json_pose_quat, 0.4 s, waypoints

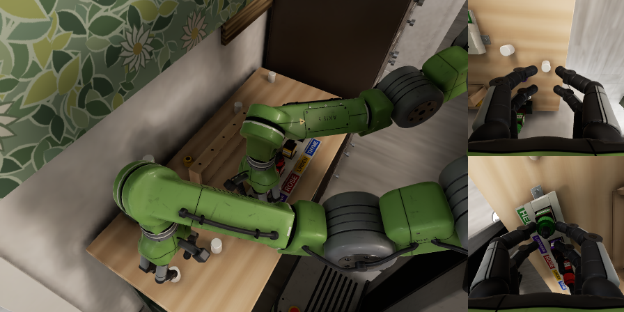R 371 132 90, 0 0 -100, 94 -34 0, 26, tips 19 -21 147, 18 22 147, -18 21 146, -18 -21 147. L 426 373 139, 0 0 -100, -1 100 0, 28, tips 18 22 147, 18 -22 147, -18 -22 147, -18 22 147. Base. Camera 208 511 763, 32 -53 -78, -84 -54 2
{"right": {"position": [0.371, 0.132, 0.090], "rotation": [0.001, -0.820, -0.572, 0.001], "gripper": 0.026, "thumb": [0.019, -0.021, 0.147], "index": [0.018, 0.022, 0.147], "middle": [-0.018, 0.021, 0.146], "ring": [-0.018, -0.021, 0.147]}, "left": {"position": [0.426, 0.373, 0.139], "rotation": [0.001, -0.006, 1.000, -0.001], "gripper": 0.028, "thumb": [0.018, 0.022, 0.147], "index": [0.018, -0.022, 0.147], "middle": [-0.018, -0.022, 0.147], "ring": [-0.018, 0.022, 0.147]}, "base": [0.000, 0.000, 0.000]}

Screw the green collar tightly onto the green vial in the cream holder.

{"right": {"position": [0.366, 0.135, 0.089], "rotation": [0.000, -0.901, -0.434, 0.000], "gripper": 0.008, "thumb": [0.019, -0.006, 0.141], "index": [0.018, 0.000, 0.138], "middle": [-0.018, 0.001, 0.138], "ring": [-0.018, 0.000, 0.139]}, "left": {"position": [0.426, 0.373, 0.140], "rotation": [-0.002, -0.006, 1.000, -0.002], "gripper": 0.027, "ring": [-0.018, 0.020, 0.146]}}
